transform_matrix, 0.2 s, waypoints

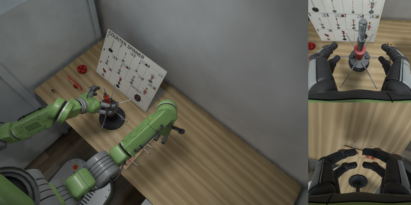R 529 -340 987, 1 -8 -100, -98 -17 1, 11, tips 18 -14 131, 18 14 131, -18 14 130, -18 -14 130. L 487 -32 1077, 71 -9 -70, -13 -99 0, 106, tips 18 60 147, 18 -61 147, -18 -61 147, -18 61 147. Base. Camera 224 -389 1938, 40 17 -90, 54 -84 8
right matrix: 0.173 -0.985 0.009 0.529 -0.981 -0.174 -0.083 -0.340 0.084 0.005 -0.996 0.987; gripper: 0.011; thumb: 0.018 -0.014 0.131; index: 0.018 0.014 0.131; middle: -0.018 0.014 0.130; ring: -0.018 -0.014 0.130
left matrix: 0.696 -0.128 0.706 0.487 -0.087 -0.992 -0.094 -0.032 0.712 0.004 -0.702 1.077; gripper: 0.106; thumb: 0.018 0.060 0.147; index: 0.018 -0.061 0.147; middle: -0.018 -0.061 0.147; ring: -0.018 0.061 0.147
base: 0.000 0.000 0.000

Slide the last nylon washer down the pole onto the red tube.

right matrix: 0.173 -0.985 0.010 0.529 -0.981 -0.174 -0.084 -0.340 0.084 0.005 -0.996 0.987
left matrix: 0.697 -0.127 0.705 0.462 -0.087 -0.992 -0.093 -0.028 0.711 0.003 -0.703 1.088; gripper: 0.093; thumb: 0.018 0.055 0.147; index: 0.018 -0.051 0.147; middle: -0.018 -0.051 0.147; ring: -0.018 0.050 0.147
